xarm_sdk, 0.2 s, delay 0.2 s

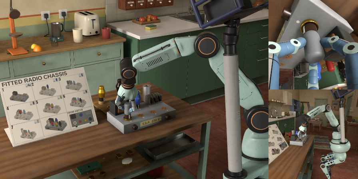R 448 346 115, 32 -19 -93, 95 8 31, 29, tips 0 -23 145, 19 11 145, -19 11 144. Base. Camera -838 1166 854, 77 -51 -39, -55 -83 0
arm.set_servo_cartesian([448.3, 345.8, 114.7, 161.6, 11.9, 90.8])
arm.set_gripper_position(171)
arm.move_thumb(0.0, -23.1, 145.1)
arm.move_index(18.8, 11.0, 145.0)
arm.move_middle(-19.1, 10.8, 144.2)
base.move(0.0, 0.0, 0.0)

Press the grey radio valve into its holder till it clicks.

arm.set_servo_cartesian([448.8, 345.7, 105.7, 161.7, 11.9, 90.8])
arm.set_gripper_position(79)
arm.move_thumb(1.0, 3.9, 129.0)
arm.move_index(-13.3, -10.0, 120.0)
arm.move_middle(11.0, -6.2, 123.2)
